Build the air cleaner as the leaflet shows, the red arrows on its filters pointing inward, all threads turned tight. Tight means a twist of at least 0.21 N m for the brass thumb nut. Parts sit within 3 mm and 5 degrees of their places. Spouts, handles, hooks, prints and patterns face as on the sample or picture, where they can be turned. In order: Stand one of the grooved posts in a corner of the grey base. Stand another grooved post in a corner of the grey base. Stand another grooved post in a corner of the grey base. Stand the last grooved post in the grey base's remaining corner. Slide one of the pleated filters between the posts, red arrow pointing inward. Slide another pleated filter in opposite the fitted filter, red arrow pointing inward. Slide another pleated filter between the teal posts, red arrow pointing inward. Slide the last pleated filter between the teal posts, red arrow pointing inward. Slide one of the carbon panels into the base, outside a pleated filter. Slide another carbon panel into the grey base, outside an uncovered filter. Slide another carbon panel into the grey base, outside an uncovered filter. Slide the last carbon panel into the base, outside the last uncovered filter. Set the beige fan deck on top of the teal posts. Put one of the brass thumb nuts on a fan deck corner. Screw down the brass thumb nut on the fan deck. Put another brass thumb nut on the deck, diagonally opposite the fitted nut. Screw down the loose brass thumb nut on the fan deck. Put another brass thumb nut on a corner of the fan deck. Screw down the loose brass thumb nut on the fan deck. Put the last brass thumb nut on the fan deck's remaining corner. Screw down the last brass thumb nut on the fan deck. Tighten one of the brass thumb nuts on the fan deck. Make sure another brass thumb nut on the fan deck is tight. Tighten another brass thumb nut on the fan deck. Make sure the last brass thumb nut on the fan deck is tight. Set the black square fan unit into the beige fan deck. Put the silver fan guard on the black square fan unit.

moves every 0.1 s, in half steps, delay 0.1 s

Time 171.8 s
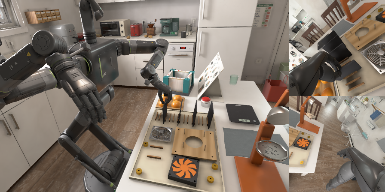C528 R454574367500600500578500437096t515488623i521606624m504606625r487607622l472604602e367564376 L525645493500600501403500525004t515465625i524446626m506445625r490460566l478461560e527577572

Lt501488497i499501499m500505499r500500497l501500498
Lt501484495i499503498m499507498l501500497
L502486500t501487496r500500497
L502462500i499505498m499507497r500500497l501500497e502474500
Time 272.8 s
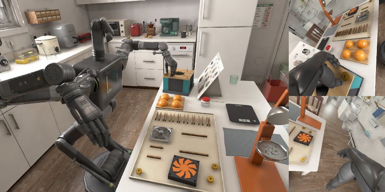C528 R455597368500600500578500437096t515488623i521606624m504606625r487607622l472604602e360569389 L545635583500600500450500586040t505484624i524430626m507429626r490459566l479461560e462582628

L458498487t509489500
L456500509t514493501
L463498526t519500502
L480504543502498502500t515509503
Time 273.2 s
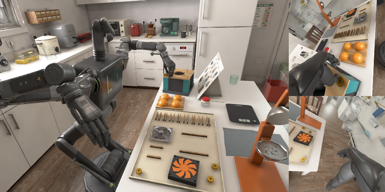C528 R455597367500600500577500437096t515488623i521606624m504606625r487607622l472604602e360569389 L538634583501600500450501587015t513460620i524430626m507429626r490459566l479461560e455580628

L499510551t510517504
L508512538t503521506
L511508520t497519504
Lt494506501
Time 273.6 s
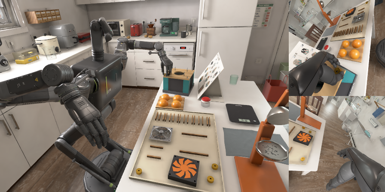C528 R454597368500600500578500437096t515488623i521606624m504606625r487607622l472604602e360569389 L538635590500600500450500586032t523477625i524430626m507430626r490459566l479461560e454580628

Lt493499500
Lt494496499
hold
hold
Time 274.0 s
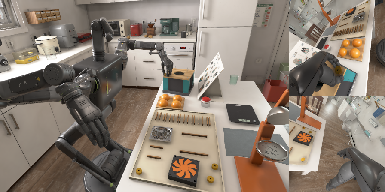C528 R454597368500600500578500437096t515488623i521606624m504606625r487607622l472604602e360569389 L538635590500600500450500586033t516478625i524430626m507429626r490459566l479461560e454580628

hold
L521496494
L539492486498500500500
L541494475
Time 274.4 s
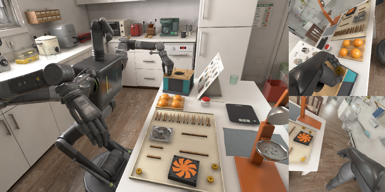C528 R454597368500600500577500437096t515488623i521606624m504606625r487607622l472604602e360569389 L541635589500600500450500586034t515479624i524430626m507429626r490459566l479461560e458581628

L531496465t500497500
L510498457
L487498457t502492500
L469498470t505492500
